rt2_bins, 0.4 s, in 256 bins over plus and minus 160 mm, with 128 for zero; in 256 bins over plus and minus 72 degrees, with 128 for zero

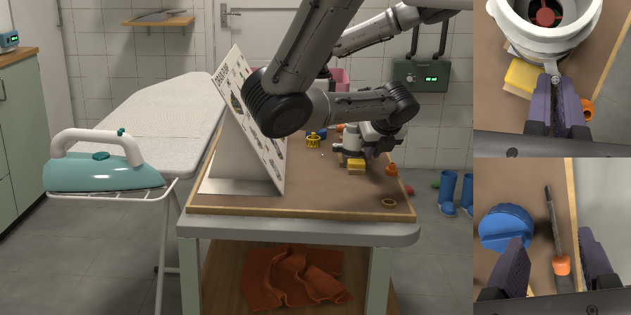R 583 -243 82, 0 0 -100, 70 -72 0, 50. L 293 -113 79, 50 -29 -82, -51 -86 0, 8. Base. Camera -378 854 523, 72 -59 -38, -64 -77 -1

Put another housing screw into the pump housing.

0 128 128 128 128 128 128 119 128 128 128 128 128 128 193 128 128 128
